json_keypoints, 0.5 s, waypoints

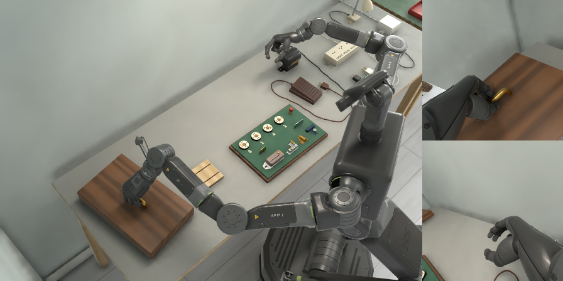R 483 -419 182, 15 70 -70, 98 -21 0, 25, tips 15 27 124, 24 67 126, 7 66 125, -10 40 66, -21 39 59. L 712 358 85, 10 -5 -99, -46 -89 0, 0, tips 17 -43 123, 21 -55 126, 5 -49 123, -12 -47 120, -28 -51 109. Base. Camera 191 958 1406, 23 -56 -80, -91 -41 3
{"right": {"points": [465.1, -502.4, 266.1, 461.0, -414.2, 181.8, 504.7, -423.6, 181.7], "thumb": [15.5, 27.0, 124.2], "index": [23.9, 67.1, 125.9], "middle": [6.7, 66.4, 125.0], "ring": [-9.7, 39.9, 66.1], "little": [-21.2, 39.0, 59.4]}, "left": {"points": [699.3, 364.8, 203.7, 707.2, 349.4, 84.5, 716.3, 367.2, 84.5], "thumb": [17.2, -42.8, 122.8], "index": [20.8, -54.9, 125.7], "middle": [4.7, -49.4, 122.7], "ring": [-11.6, -46.7, 120.4], "little": [-27.5, -50.6, 108.8]}, "base": [0.0, 0.0, 0.000]}

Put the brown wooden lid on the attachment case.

{"right": {"points": [464.8, -502.7, 266.2, 460.6, -414.5, 181.9, 504.4, -423.9, 181.8], "thumb": [15.6, 26.8, 124.2], "index": [23.9, 66.3, 125.8], "ring": [-9.8, 40.1, 65.4], "little": [-20.7, 39.1, 59.7]}, "left": {"points": [677.4, 336.6, 275.6, 684.0, 320.6, 156.4, 694.7, 337.5, 156.5], "thumb": [17.0, -71.9, 107.7], "index": [19.2, -30.8, 114.1], "middle": [4.7, -48.4, 122.7], "ring": [-11.8, -45.9, 120.3], "little": [-26.8, -49.2, 108.3]}, "base": [-0.1, -0.1, 0.000]}
